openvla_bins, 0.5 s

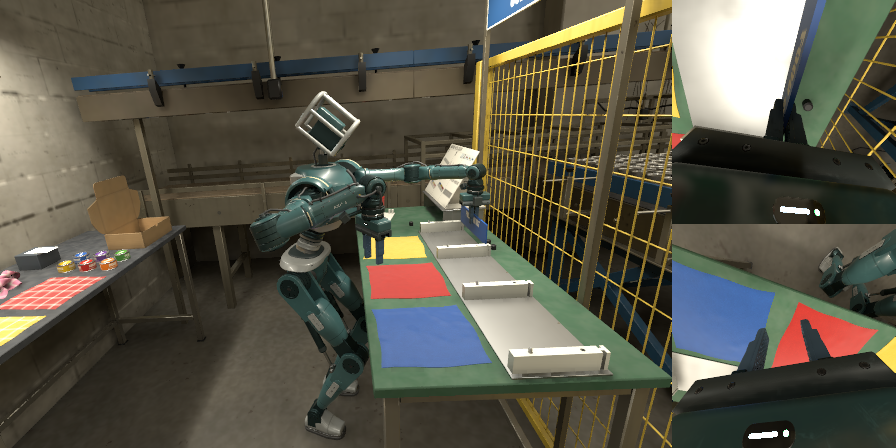R 110 96 1006, 6 95 31, -51 -24 83, 46. L 579 -13 1449, 7 95 31, 100 -6 -4, 4. Base. Camera 559, -7 -95 -30

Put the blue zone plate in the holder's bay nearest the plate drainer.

128 128 128 128 128 128 106 128 131 129 128 128 128 0 128 128 128
